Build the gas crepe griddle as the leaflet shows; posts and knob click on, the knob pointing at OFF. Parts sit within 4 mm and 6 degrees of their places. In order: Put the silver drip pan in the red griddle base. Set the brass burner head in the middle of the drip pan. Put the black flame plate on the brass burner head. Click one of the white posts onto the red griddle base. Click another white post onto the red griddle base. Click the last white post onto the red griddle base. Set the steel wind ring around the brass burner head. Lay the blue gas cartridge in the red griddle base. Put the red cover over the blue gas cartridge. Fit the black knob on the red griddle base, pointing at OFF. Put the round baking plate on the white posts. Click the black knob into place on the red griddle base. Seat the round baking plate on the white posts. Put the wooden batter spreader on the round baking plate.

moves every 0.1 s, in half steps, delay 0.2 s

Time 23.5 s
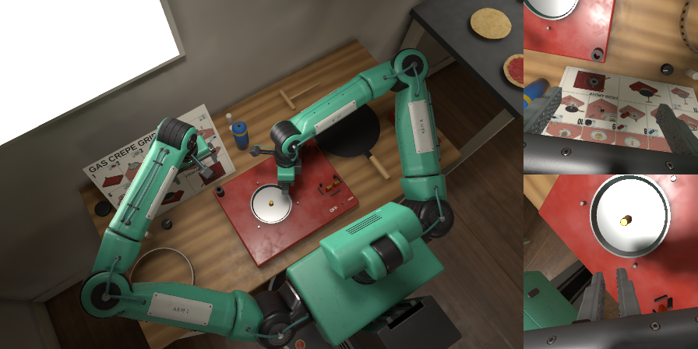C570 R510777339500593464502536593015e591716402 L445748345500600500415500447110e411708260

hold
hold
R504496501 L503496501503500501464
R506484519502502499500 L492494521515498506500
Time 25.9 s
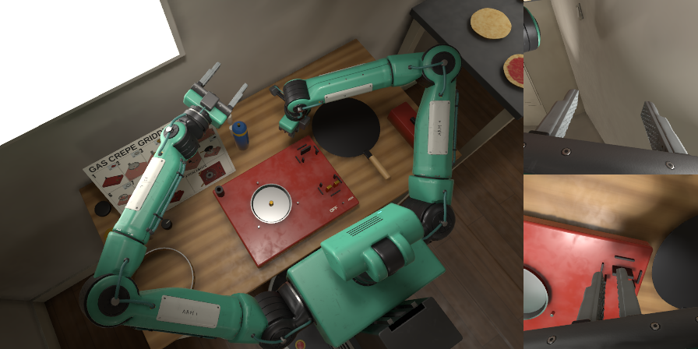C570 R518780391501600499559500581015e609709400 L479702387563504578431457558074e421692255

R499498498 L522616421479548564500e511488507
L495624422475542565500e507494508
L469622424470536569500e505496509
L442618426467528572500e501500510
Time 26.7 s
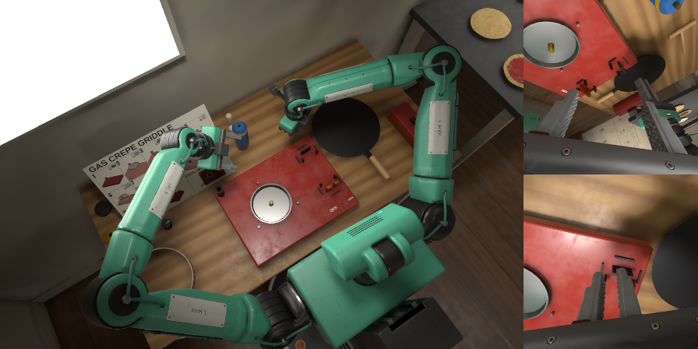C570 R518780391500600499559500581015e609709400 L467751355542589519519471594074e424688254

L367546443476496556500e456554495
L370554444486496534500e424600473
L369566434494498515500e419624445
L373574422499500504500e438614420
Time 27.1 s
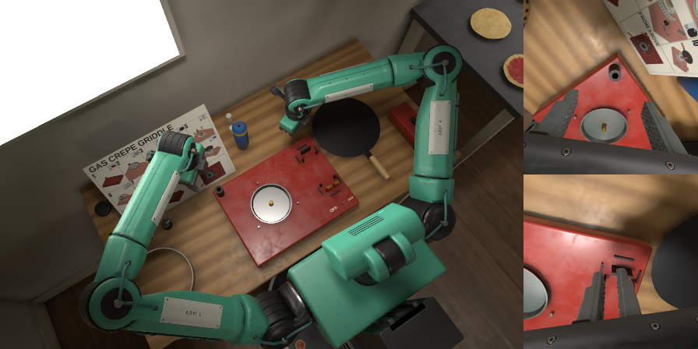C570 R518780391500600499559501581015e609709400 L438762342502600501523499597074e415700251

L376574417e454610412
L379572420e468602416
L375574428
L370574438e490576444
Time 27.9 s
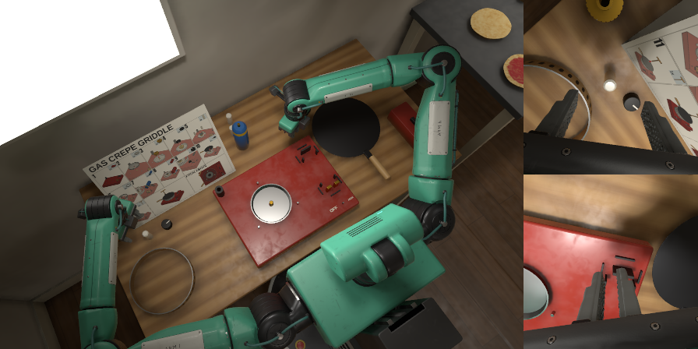C570 R517780390501600499559500581015e609709400 L379796312501600500523500597074e402737222

L417564511e489510550
L459562509e491516537
L487538506e495520516
L499512503e497512509
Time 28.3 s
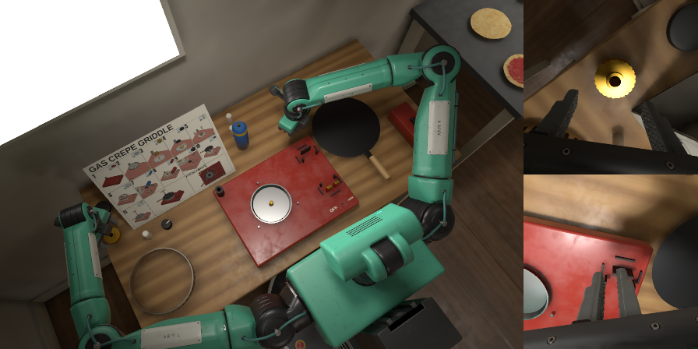C570 R517780391501600499559500581015e609709400 L360811312501600499523501597074e400740230

hold
hold
hold
hold
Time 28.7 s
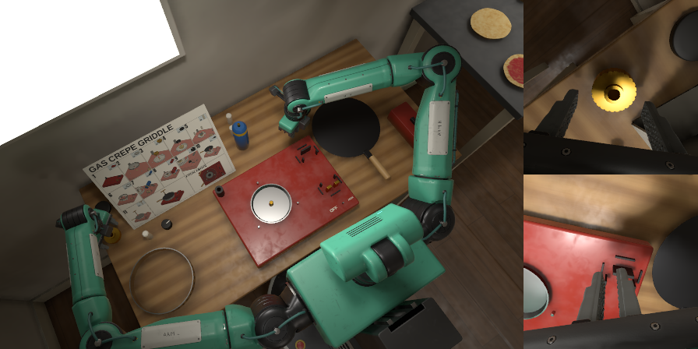C570 R518780390501600499559500581015e609709400 L360813313500600500523500597074e400741230

hold
L503496501
hold
hold
hold
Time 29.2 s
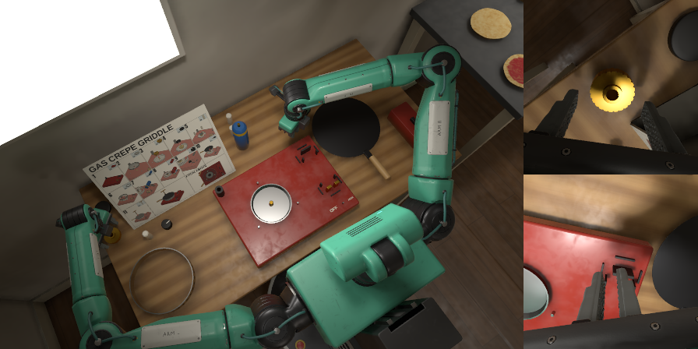C570 R518780390501600499559500581015e609709400 L360813313500600500523500597074e400741231

L498500501
L494504502501498502500
L496506501
L500506500
L504514499
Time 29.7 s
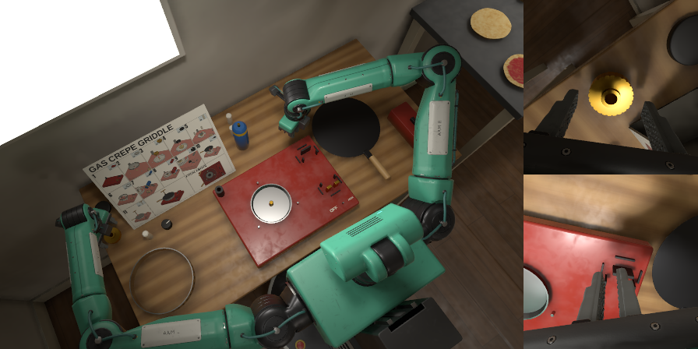C570 R518780391501600499559500581015e609709400 L358814314500600500522500597074e400742231

L504524499
L502528499
L502526499
L504518501
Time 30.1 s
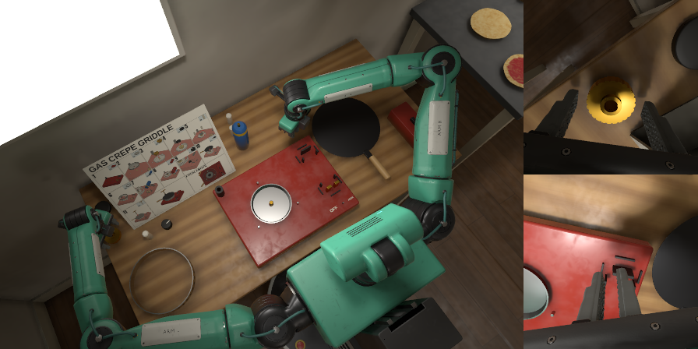C570 R518780390501600499559500581015e609709400 L358819314500600500522500597074e400743232

L504510499
hold
L502498499
L502498499500500500460
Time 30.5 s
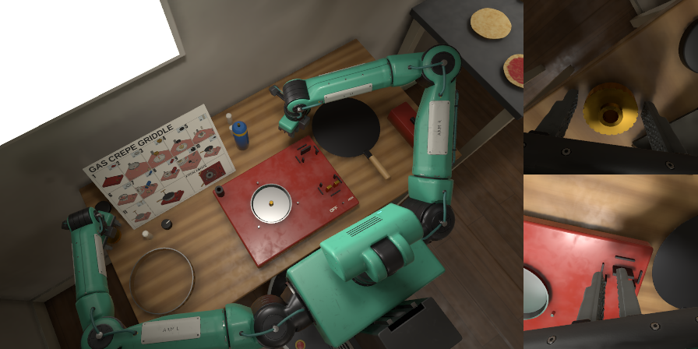C570 R518780390501600499559500581015e609709400 L358822314500600500522500597074e400744233

L502496499500500500460
L504496499500500500460
L504496499500500500490
L502496499500500500490
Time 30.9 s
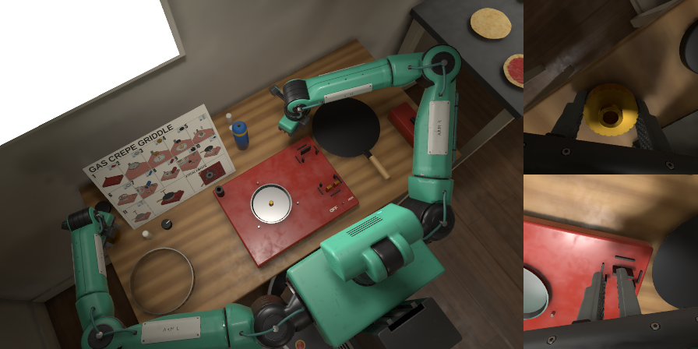C570 R518780391501600499559500581015e609709400 L358823314500600500522500597054e400744233

L502496499500500500490
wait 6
L504494499
hold
hold
hold
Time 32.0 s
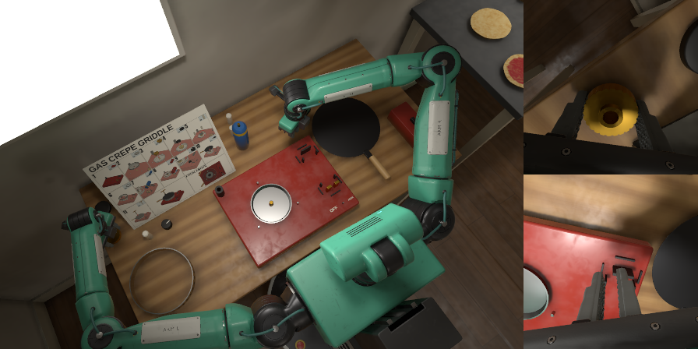C570 R518780390501600499559500581015e609709400 L358822314500600500522500597054e400744233

L506468498
L514438498
L539416498e506478479
L566406497e508476472
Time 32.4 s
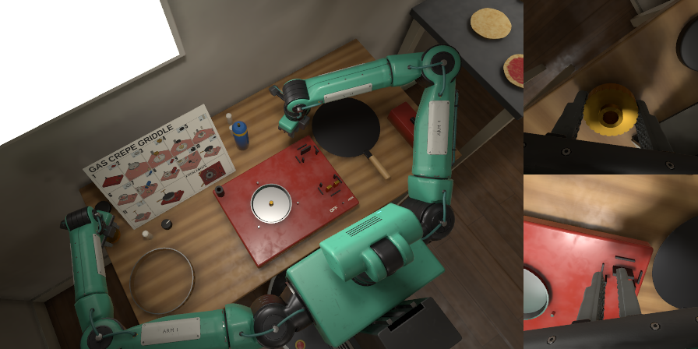C570 R517780391501600499559500581015e609709400 L359816313500600500522500597054e400743231

L594416496500504500500e508482468
L614436494500506500500e508490468
L623454495500506500500e506496475
L628464498499508498500e504492488
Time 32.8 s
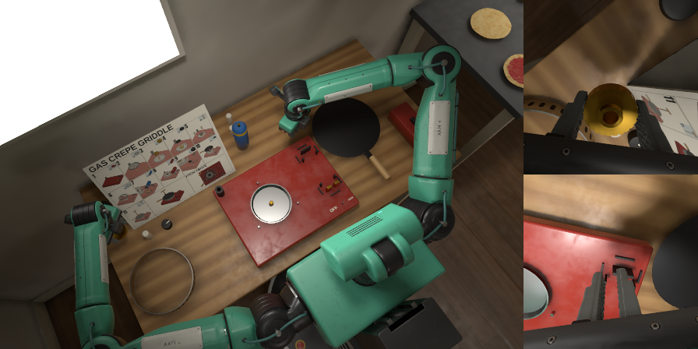C570 R518780390501600499559500581015e609709400 L378799313499600501525500597054e402739222

L633470502499508498500
L635474506499508498500
L634478510499510498500
L633484515499510498500
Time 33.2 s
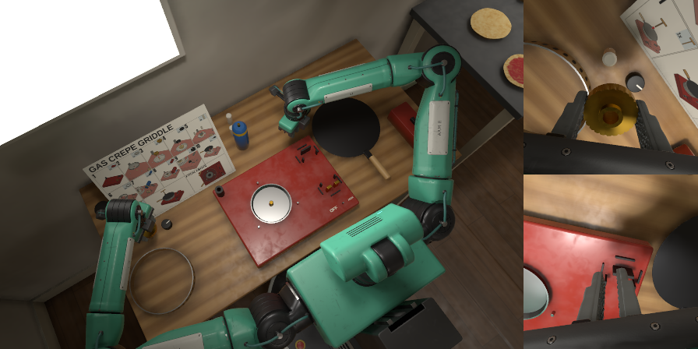C570 R518780390501600499559500581015e609709400 L406792313499600501530500595054e403738220

L635490519499508498500e497462554
L633494521499508498500e499454568
L633496526499508498500e500454584
L634500529499508498500e504454600
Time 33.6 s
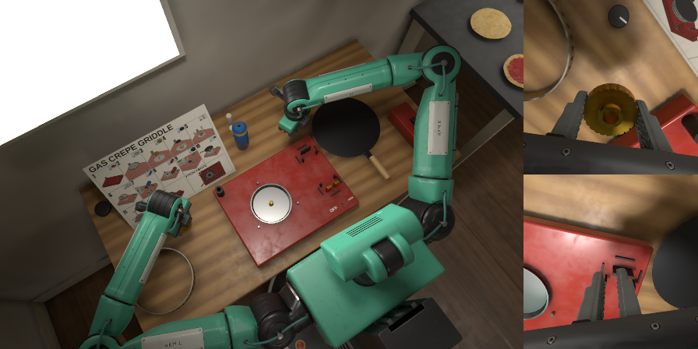C570 R518780390501600499559500581015e609709400 L435790318499600500536500593054e402730231

L633506532499508498500e510454614
L630512535499510498500e521456626
L629514540501510497500e534460636
L629516540501508497500
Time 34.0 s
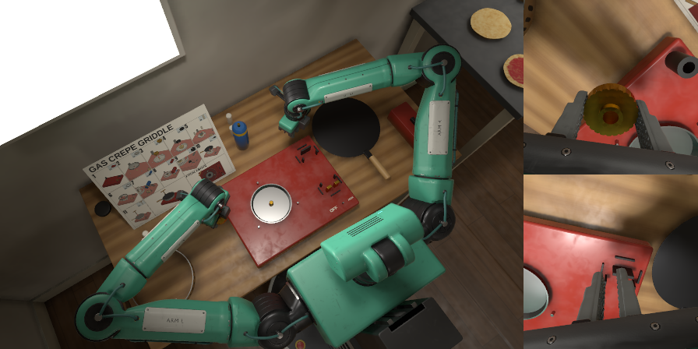C570 R518780391501600499559500581015e608709400 L462791325499600500542501591054e405720255

L625518539
L614520538499504498500
L593516532
L569512524e543492572
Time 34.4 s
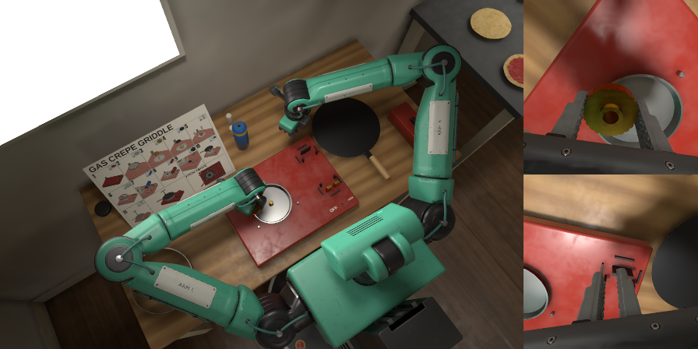C570 R518780391501600499559500581015e609709400 L488795334499600500546501589054e416714284

L537506511
L513502502
hold
hold
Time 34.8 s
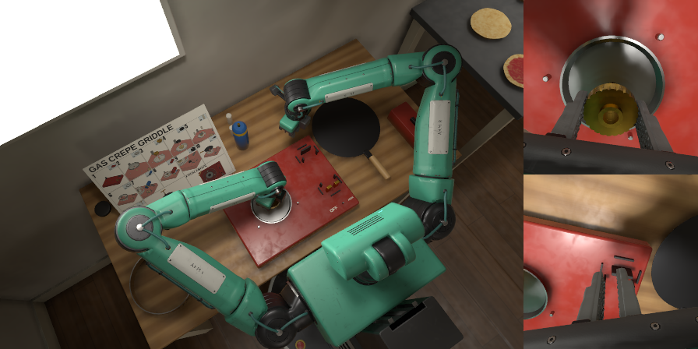C570 R518780391500600499559500581015e609709400 L497797337500600500547500588054e422712294

hold
hold
L499498498
L499500498
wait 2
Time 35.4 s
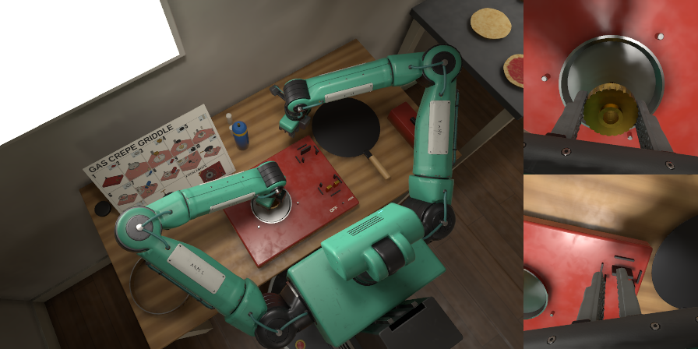C570 R518780391500600499559500581015e609709400 L497798338500600500547500588054e421713294

hold
L499504498
L499510498503500501500
L499512498
L502512499
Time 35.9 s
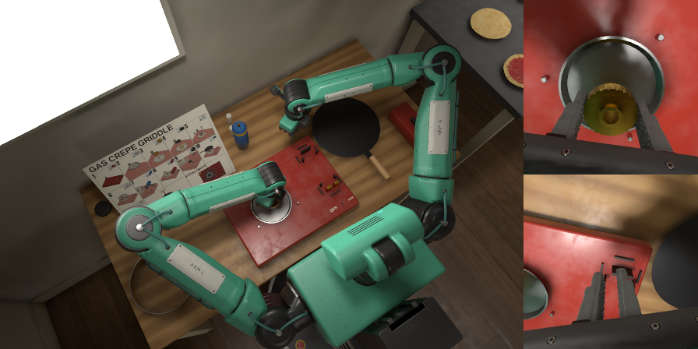C570 R518780391500600499559500581015e609709400 L497799338500600500547500588054e421713294

L501512497
L501514497
L501518497
L501520497
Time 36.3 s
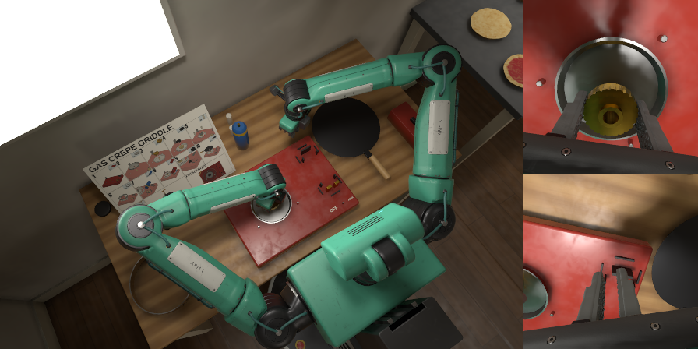C570 R518780391500600499559500581015e609709400 L497802338499600501547500588054e421715296

L501516497
L501512497
hold
hold
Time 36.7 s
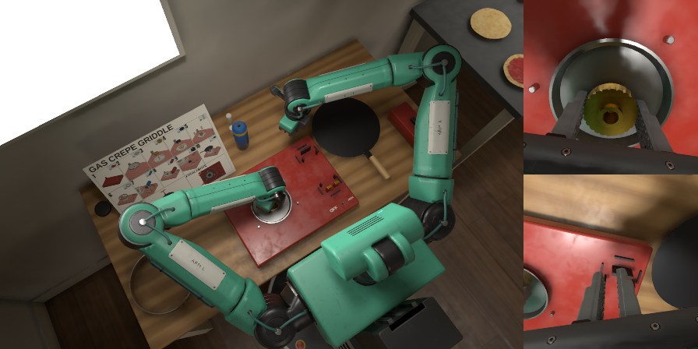C570 R518780391501600499559500581015e609709400 L497806338499600501547500588054e421717297

L499500498500500500520
hold
hold
hold
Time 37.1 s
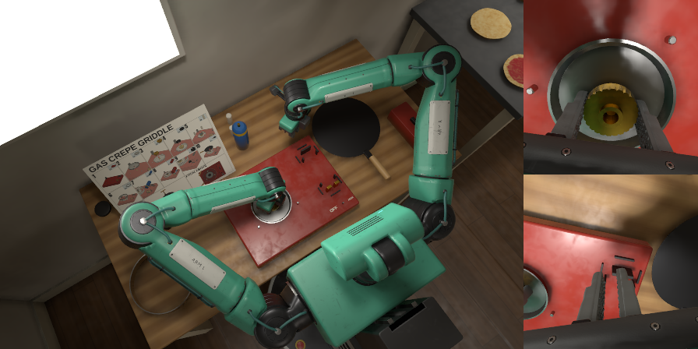C570 R518780391500600499559500581015e609709400 L497807338499600501547500588072e421717297

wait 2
L501494497
L501470497
L493444498
L456440489500502500500
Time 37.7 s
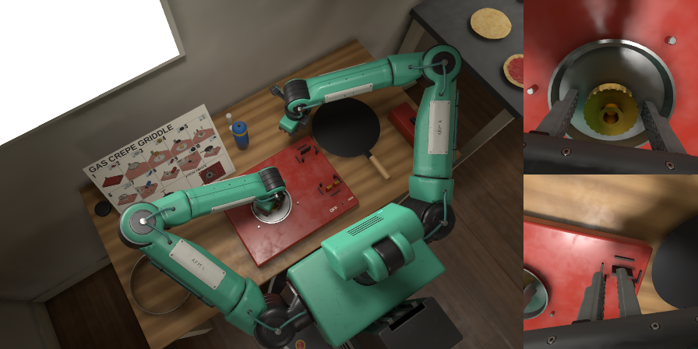C570 R518780391501600499559500581015e609709400 L497804338499600501547500588074e421716296

L416450481500506500503
L389474476502514499500e439518385
L375496474504522499500e443534378
L373508473504530501500
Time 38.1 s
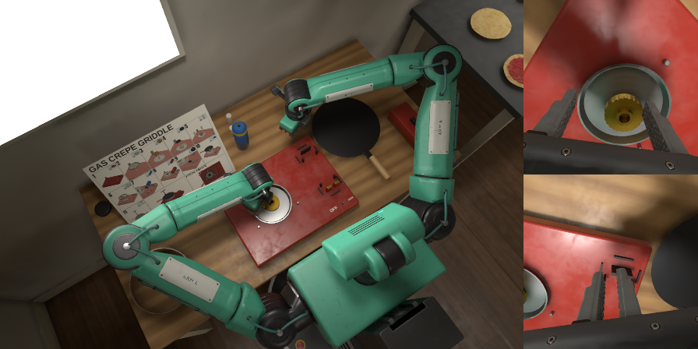C570 R518780391500600499559500581015e609709400 L481794335500600502552499586077e412716277

L374508474505536503500
L374508474507540502500
L374508476507540502500e483548392
L374508476506540504500
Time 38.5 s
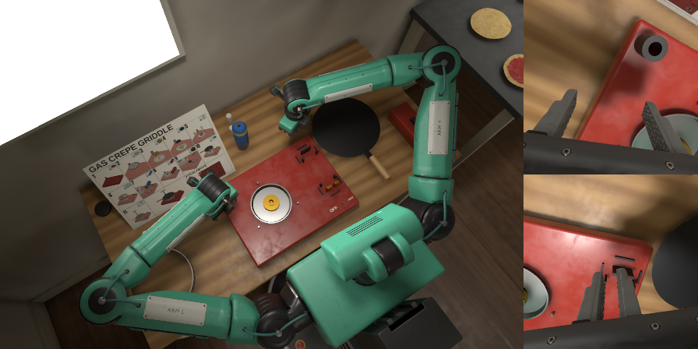C570 R518780391500600499559500581015e609709400 L452796329501600506572495569077e402728248

L374506476506540504500
L374506474508540504500
L374506476508540504500e505534433
L374506476506540506500e507522451
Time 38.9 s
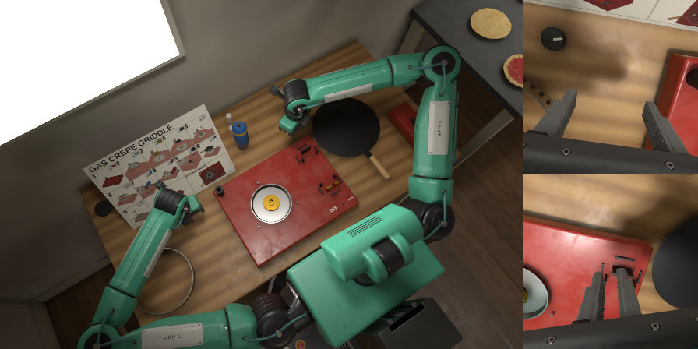C570 R518780391501600499559500581015e609709400 L424798323503599511590493544077e401738227

L372506477506540506500
L373506479508540506500
L375506478508538506500
L374506481507538508500
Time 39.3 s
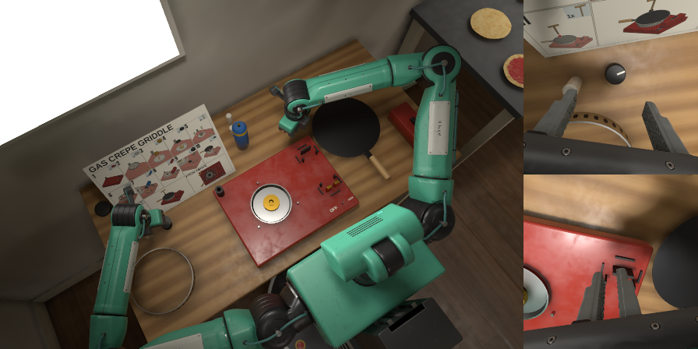C570 R518780390501600499559500581015e609709400 L395800318504599515599494514077e403744216

L374506487507538508500
L373506498506534506500e491488537
L375510512506526506500
L385512542504516505500
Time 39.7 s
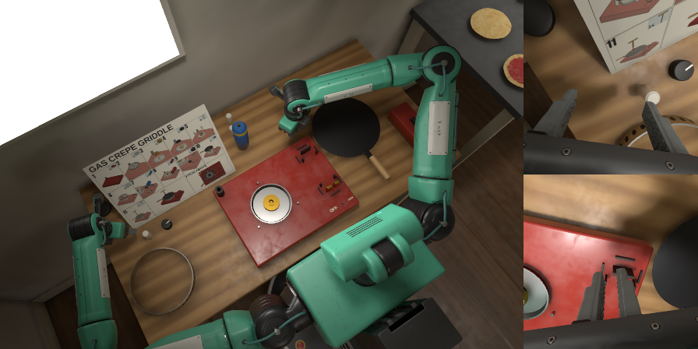C570 R518780390501600499559500581015e609709400 L367802314505598519599498486077e402745218

L403518570501508504500
L437524597
L470530607
L491540581
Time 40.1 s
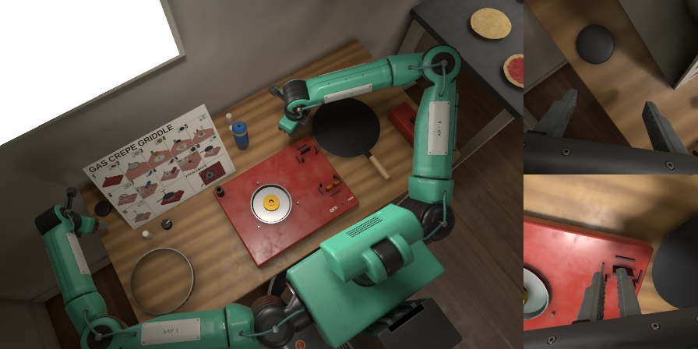C570 R517780391501600499559500581015e609709400 L345807327505598521598500478077e399743241

L502544546
L504528520
L505508509
hold
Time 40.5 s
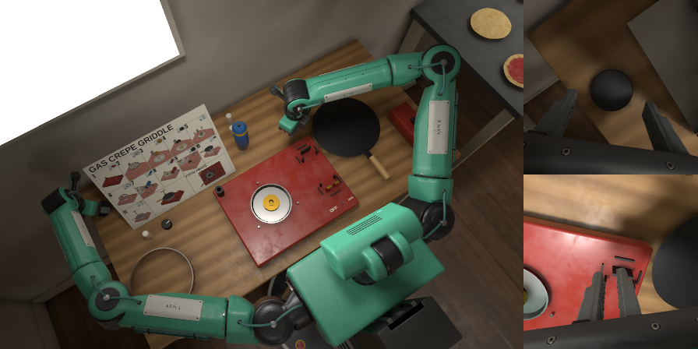C570 R517780390501600499559500581015e609709400 L343815338504598521598500478077e399747254

hold
hold
hold
L504494499
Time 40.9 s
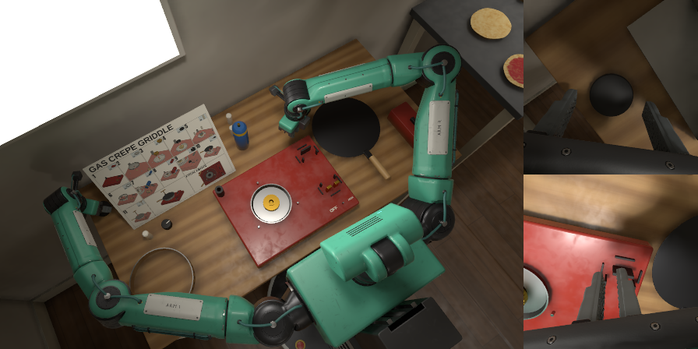C570 R518780391501600499559500581015e609709400 L343815339504598521598501478077e399747255

L504494501
hold
hold
hold
L504506501499500498500e503498516
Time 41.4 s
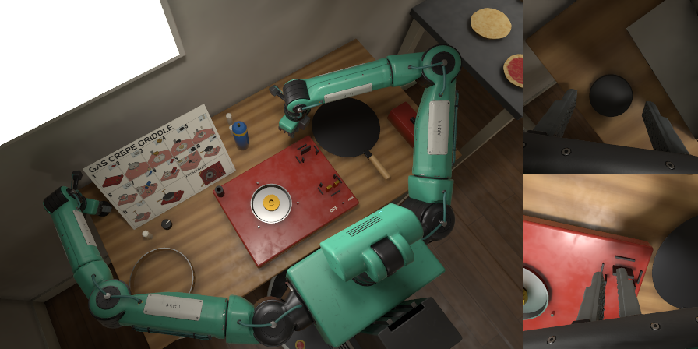C570 R518780391501600499559500581015e609709400 L344815339504598521598501478077e399747255

L507516502
L506528506
L506534506
L504524505500502500500
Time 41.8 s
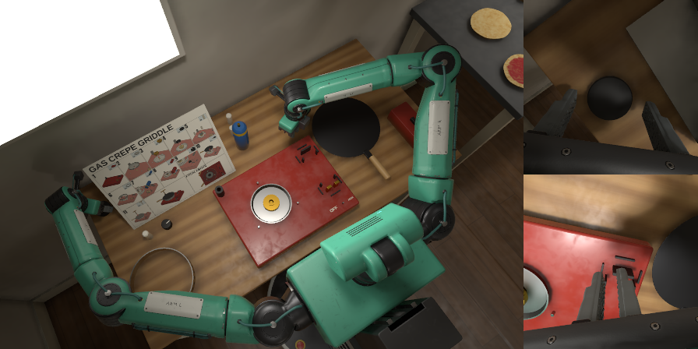C570 R518780390501600499559500581015e609709400 L344819340505598521598500478077e399748257

L505512503
L504502501500500500500
hold
hold
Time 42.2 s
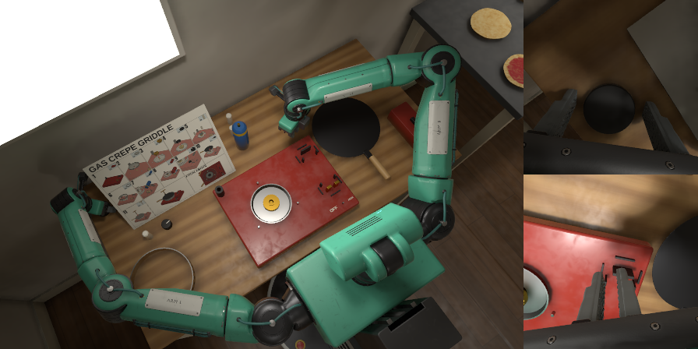C570 R518780390501600499559500581015e609709400 L344823341505598521598499478077e399750258

L502498499500500500460
L502498499500500500460
L504498499500500500460
L504498499500500500490
L504498499500500500490
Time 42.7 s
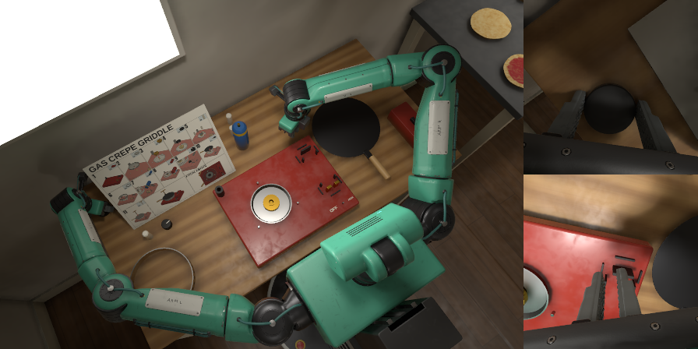C570 R518780390501600499559500581015e609709400 L344823341505598521598499478056e399750258

L504498499500500500490
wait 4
L503472489
L505446471
L516442434
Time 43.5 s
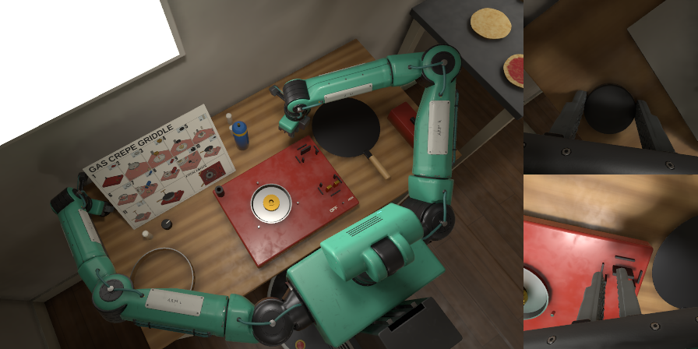C570 R517780391501600499559500581015e609709400 L344821340505598520598499478056e399749257

L532454401
L565460403500504500500
L595460424500510500500
L618460457500520500500
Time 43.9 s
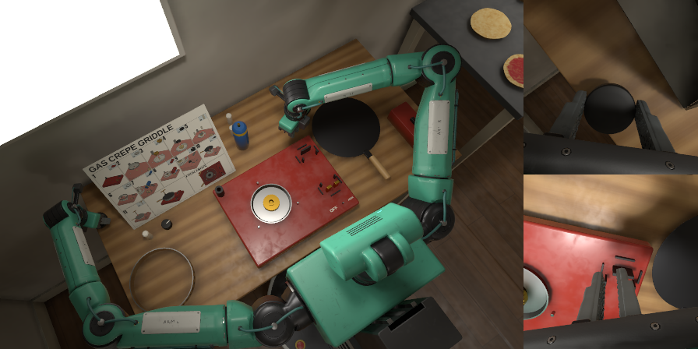C570 R517780390501600499559500581015e609709400 L352811322505598521597500477056e399745233

L632462484499528498500e513500443
L635464502499536498500e508494472
L637466512499542498500e503492495
L637468518499542498500e499490509
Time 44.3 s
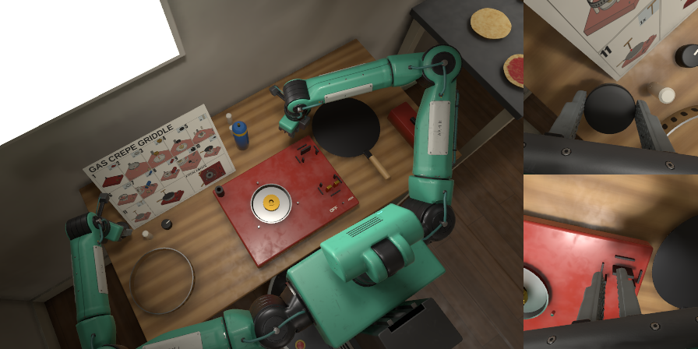C570 R518780391501600499559500581015e609709400 L379804317509598520591501458056e403745217

L636468522499542498500e496484520
L636466522500542500500e494482534
L636466522500542500500e493480542
L636468522499542498500e492472547
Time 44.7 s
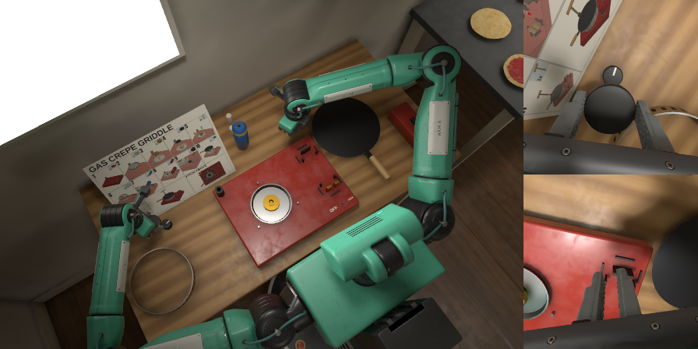C570 R518780390501600499559500581015e609709400 L408797322514598516573501432056e402742220

L636468522499544498500e493466561
L636466522499544498500e494466571
L636466522500542500500e497462581
L636468522502542499500e504454589
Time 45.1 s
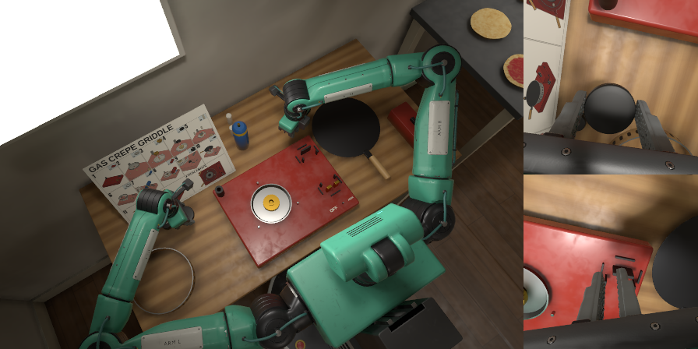C570 R518780390501600499559500581015e609709400 L436790327518598510548500412056e401736232

L636468522501542497500
L638468522499540498500
L638468522499536498500e526452616
L636472522499528498500e535452617
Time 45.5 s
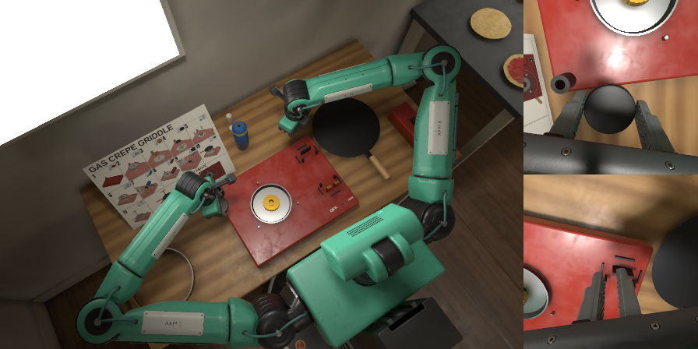C570 R518780390501600499559500581015e609709400 L465784332520598504519501402056e403726252

L631482522500518500500e540460615
L611524518e539480605
L587564513501502497500e531504589
L551574506e516522562
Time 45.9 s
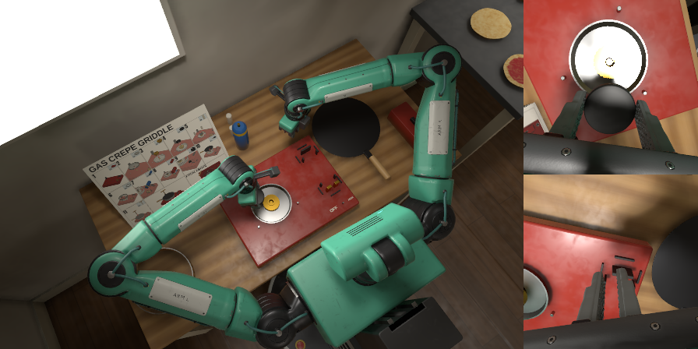C570 R518780391501600499559500581015e609709400 L492783337520598501504500400056e411717276

L522564501e506526536
L506536498
L501510497
hold
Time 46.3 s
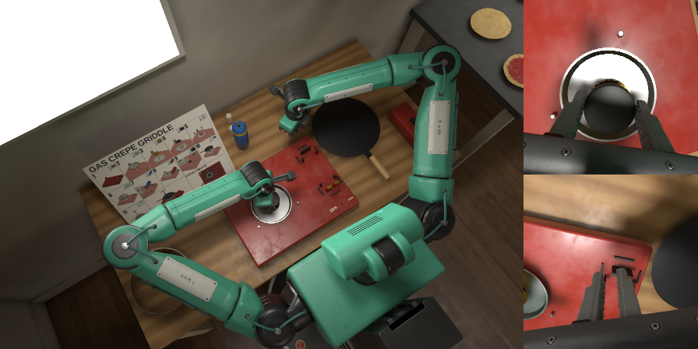C570 R518780391501600499559500581015e609709400 L498796338521598501504501400056e413721285

hold
L502500499
hold
L501500497
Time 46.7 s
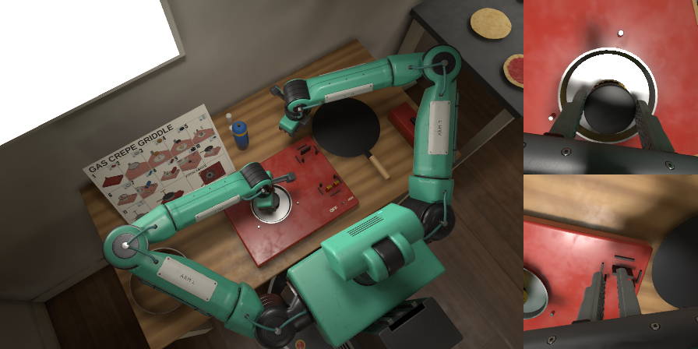C570 R518780391500600499559500581015e609709400 L499796338521598502504501400056e413721285

L499502498
hold
hold
L501498497
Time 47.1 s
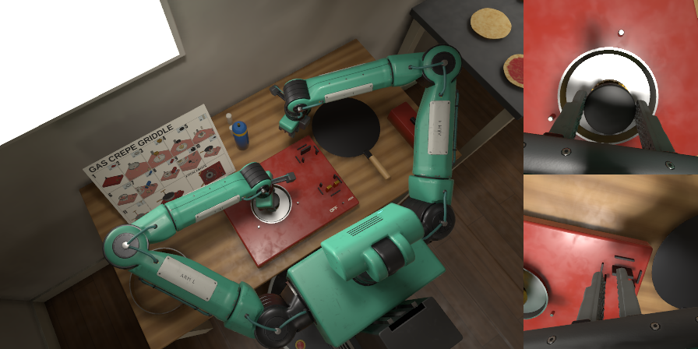C570 R518780391501600499559500581015e609709400 L498797338521598501504501400056e413721285

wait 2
L503502497497500499500
L505506496
L503510497
L501512497
L501512497
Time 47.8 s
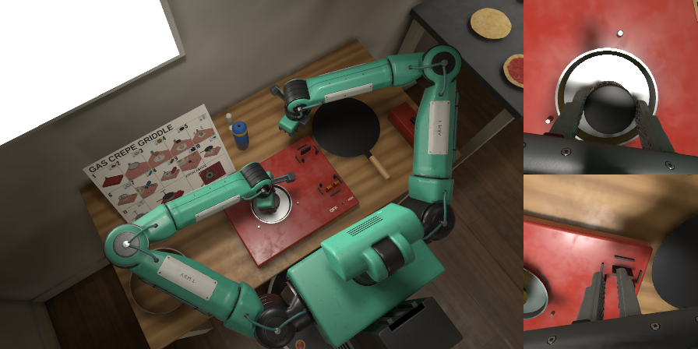C570 R518780391501600499559500581015e609709400 L499798338522598500504499400056e413722286

L501510497
hold
hold
hold
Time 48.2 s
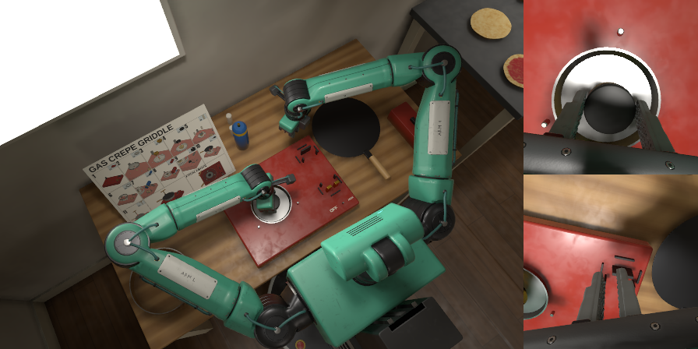C570 R518780391501600499559500581015e609709400 L499800337522598500504499400056e413724287

hold
hold
hold
hold
L499498498500500500520
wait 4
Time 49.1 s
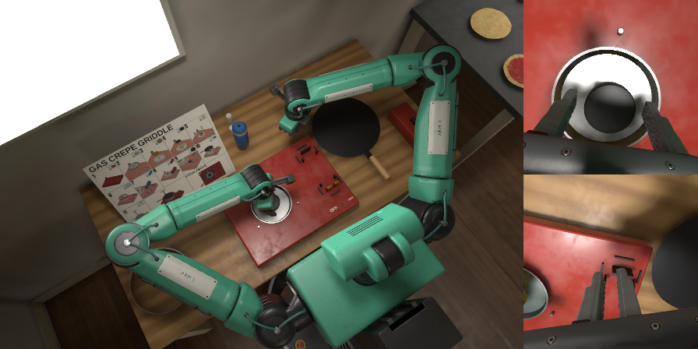C570 R518780391501600499559500581015e609709400 L499800337522598500504499400076e413724287

hold
L497486497
L489458497
L461446492501500502500
L420458480e468498416
L386478473499500504466e459514394
